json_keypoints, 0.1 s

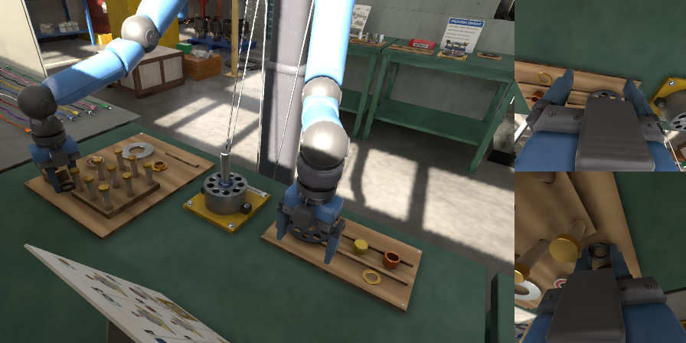R 660 -212 13, 0 0 -100, 97 -26 0, 36. L 524 409 62, 0 0 -100, 0 -100 0, 94. Base. Camera 956 550 516, -71 -43 -55, -55 83 5
{"right": {"points": [660.9, -212.0, 132.6, 633.2, -204.9, 12.7, 687.7, -219.3, 12.5]}, "left": {"points": [523.8, 408.6, 182.2, 523.7, 351.5, 62.2, 523.7, 465.5, 62.2]}, "base": [0.0, 0.0, 0.000]}

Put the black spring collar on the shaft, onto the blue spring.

{"right": {"points": [661.0, -212.0, 146.2, 638.4, -206.1, 26.2, 683.3, -218.0, 26.2]}, "left": {"points": [523.6, 408.7, 195.1, 523.5, 351.7, 75.1, 523.5, 465.7, 75.1]}}
